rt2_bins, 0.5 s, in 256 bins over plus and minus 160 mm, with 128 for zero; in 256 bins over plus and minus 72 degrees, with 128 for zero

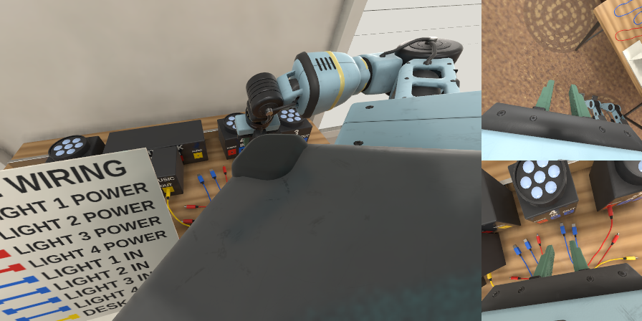R 346 -464 159, 24 -25 -94, -71 -70 1, 31. L 288 570 332, 35 0 -94, -1 -100 0, 30. Base. Head -58 48. Camera 140 -67 565, 36 -57 -74, -85 -53 0

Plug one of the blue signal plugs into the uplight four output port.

0 147 114 44 128 128 129 184 128 128 128 128 128 128 185 128 128 128 128 128
